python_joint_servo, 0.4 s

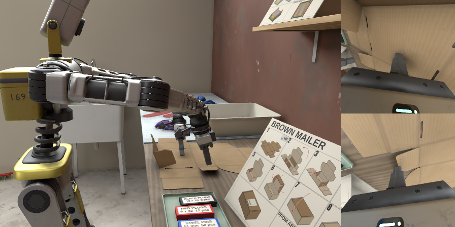R joints 86 20 -107 72 78 -65 65, 566 -112 59, 24 -4 -97, 13 99 -1, 0. L joints 74 31 -100 68 117 -52 7, 516 95 16, -3 -54 -84, 24 81 -53, 0. Torso joints 476. Base. Camera 227 -1051 484, 20 95 -23, 98 -20 0
right.servo_j([1.496, 0.357, -1.864, 1.263, 1.366, -1.136, 1.127])
right.gripper.move(0.000)
left.servo_j([1.290, 0.541, -1.749, 1.181, 2.041, -0.912, 0.130])
left.gripper.move(0.000)
torso.move(0.476)
base.move(0.000, 0.000, 0.000)

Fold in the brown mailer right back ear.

right.servo_j([1.439, 0.393, -1.869, 1.245, 1.339, -1.085, 1.094])
left.servo_j([1.276, 0.532, -1.756, 1.173, 2.039, -0.910, 0.127])
